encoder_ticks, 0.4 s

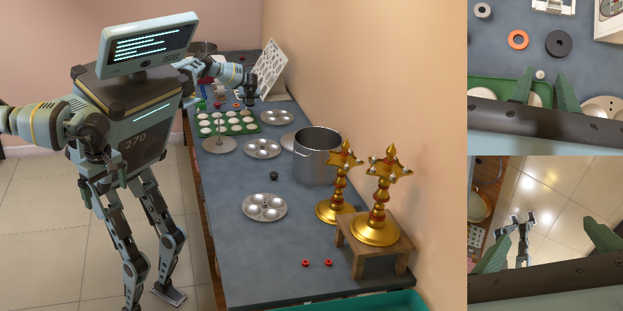R joints 16 122 21 118 123 -85 35, 372 -374 384, 0 0 -100, 0 -100 0, 110. L joints 125 125 -127 64 -125 58 94, -84 881 64, -41 43 -80, 73 68 -1, 34. Torso joints 437. Base. Camera 1300 -945 1169, -53 65 -54, 78 63 0
2232,3437,2282,3393,3453,1085,2442,110,3466,3468,603,2776,621,2713,3117,34,437,0,0,2048

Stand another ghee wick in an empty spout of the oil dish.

2231,3437,2282,3394,3452,1085,2442,110,3473,3472,589,2758,626,2696,3108,34,437,0,0,2048
